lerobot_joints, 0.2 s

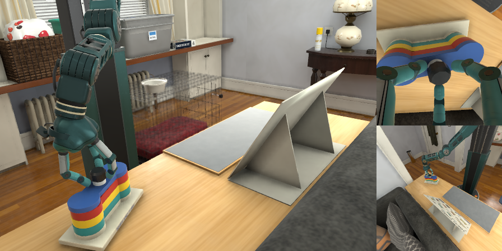R joints 46 45 40 -20 -71 -123, 446 -377 129, 4 28 -96, 14 95 28, 45, tips 0 -31 153, 27 15 153, -27 15 152. Torso joints 752. Base. Camera 1026 -680 490, -63 67 -38, 74 67 -5
{"j1.pos": 45.6, "j2.pos": 45.0, "j3.pos": 39.7, "j4.pos": -19.9, "j5.pos": -70.9, "j6.pos": -123.0, "grip.pos": 31, "thumb_x.pos": 0.0, "thumb_y.pos": -31.1, "thumb_z.pos": 152.6, "index_x.pos": 26.8, "index_y.pos": 15.5, "index_z.pos": 152.8, "middle_x.pos": -26.7, "middle_y.pos": 15.4, "middle_z.pos": 152.3, "t1.pos": 752.0, "forward.pos": 0.0, "left.pos": 0.0, "turn_left.pos": 0.0}

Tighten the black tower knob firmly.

{"j1.pos": 45.7, "j2.pos": 44.4, "j3.pos": 40.7, "j4.pos": -11.1, "j5.pos": -63.9, "j6.pos": -152.0, "grip.pos": 28, "thumb_x.pos": 0.0, "thumb_y.pos": -28.1, "thumb_z.pos": 152.6, "index_x.pos": 23.8, "index_y.pos": 13.5, "index_z.pos": 152.8, "middle_x.pos": -24.7, "middle_y.pos": 14.4, "middle_z.pos": 152.3, "t1.pos": 752.0, "forward.pos": 0.0, "left.pos": 0.0, "turn_left.pos": 0.0}
